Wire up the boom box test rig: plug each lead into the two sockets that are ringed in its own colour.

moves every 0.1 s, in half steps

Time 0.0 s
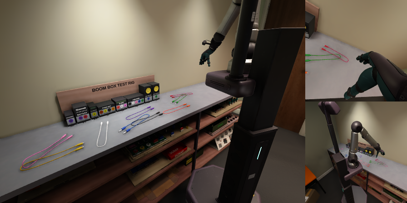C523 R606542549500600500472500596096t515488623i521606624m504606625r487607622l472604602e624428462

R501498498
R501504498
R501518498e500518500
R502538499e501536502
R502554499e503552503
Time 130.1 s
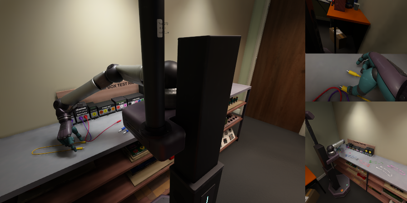C523 R394621398534594504512500401049t514503624i515589624m506543574r490540566l479539560e448534435

hold
hold
R490498497t500505495i500492488
R481498493t501511487i501488483
R470500490t500511484i501490485
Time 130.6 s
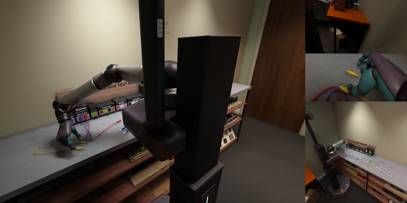C523 R392620398534594504512500401037t516510619i515580614m506543574r490540566l479539560e446535433

R468500489t501510488i502491494
R467500491t501510494i501490499
R472500490t501510498i501489500
R481500493t501510499i500495499
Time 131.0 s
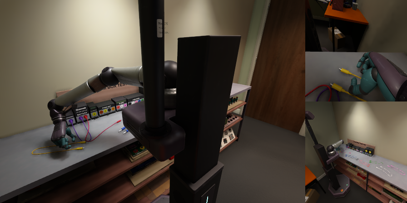C523 R387621397535594504512500401018t517523607i517568608m506543574r490540566l479539560e442537427

R491500495t500501500i500499499
Rt500498499i501498498m500500498r500500498l500500498
Rt500499500i500498500m499500500r499500500l500500499
Rt500503500r499500500
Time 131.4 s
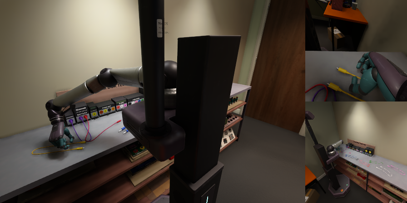C523 R385621396534594504512500401015t517525606i518565606m506543573r490540565l478539559e441538426

Rm500500501r500500501l500500501
Rt500501500i500499500
Rt500502499i500496499m500500499r500501499l501500499
Rt500500499i500499500m500500501r500501500l501500500
Rt500503499i500497499m500500499r500500499l501500499
Rt501501501i500502501m500500501r500500501l500500501
hold
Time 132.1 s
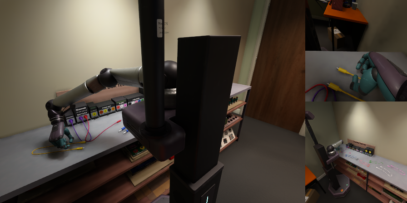C523 R385621396534594504512500401008t517530606i518563607m506543573r490540565l479539559e441538426

R515502500t500500501
R537514502
R553524504
R557534503500498500500e535510540
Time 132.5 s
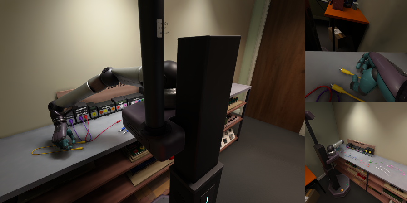C523 R389623396534594504512500401009t517530607i518565608m506543574r490540566l479539560e444537429

R543536501e526518526
R527538501e509524506
R512530501e499518496
R504518499e496512493
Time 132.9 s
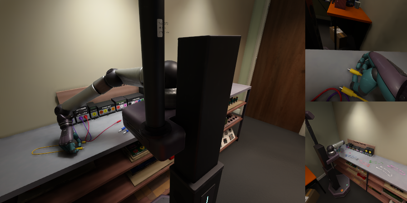C523 R395629397535594504513500401009t517530607i518565608m506543574r490540566l479539560e447540432

Re497508495
hold
hold
Rt499499500i499500500
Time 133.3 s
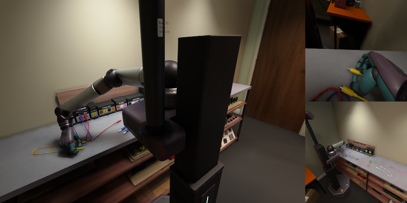C523 R395630397534594504513500401009t518530606i518565608m506543574r490540566l479539560e446540432

Rt499505500i500495500
hold
Rt500504501
Ri501495501
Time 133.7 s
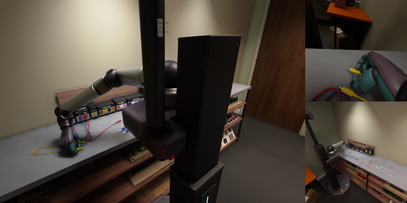C523 R394630397534594504513500401004t518533606i518561607m506543574r490540566l479539560e446540432

Rt500501501
Rt499502500i500495500
Rt500499499i500499499
Rt500502498i500498498m500500499r500500498l500500499
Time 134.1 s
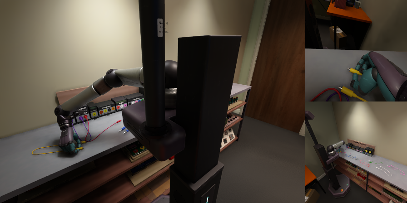C523 R394630396534594504513500401002t518534606i518557608m506543574r490540566l479539560e446540432

Rt500504498i501496498m500500497r500500497l501500497
Rt500505498
Rt500505499i501495499m500500497r500500497l501501497
Rm500500497r500500497l501500497
